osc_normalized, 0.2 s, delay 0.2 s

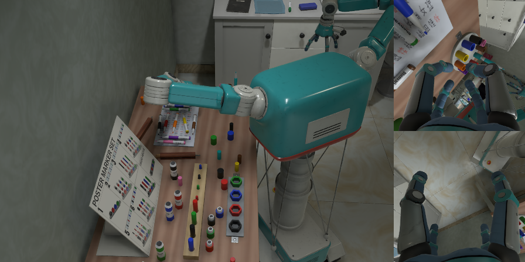R 341 -320 225, 0 0 -100, 31 95 0, 126, tips 0 -73 123, 72 0 123, 0 72 123, -72 0 123. L 420 296 106, 17 -71 -68, 92 -13 36, 33, tips 0 24 123, 23 0 123, 0 -23 123, -23 0 123. Base. Camera -950 879 1259, 68 -28 -68, -41 -91 -4

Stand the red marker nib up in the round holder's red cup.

[0.000, 0.000, 0.000, 0.000, 0.000, 0.000, -1.00, 0.000, 0.000, 0.000, 0.000, 0.000, 0.000, 0.000, 0.000, 0.000, 0.000, 0.000, 0.000, -0.048, 0.270, -0.019, 0.234, 0.117, 0.179, 0.47, 0.000, 0.000, 0.000, 0.000, 0.000, 0.000, 0.000, 0.000, 0.000, 0.000, 0.000, 0.000, 0.000, 0.000, 0.000]
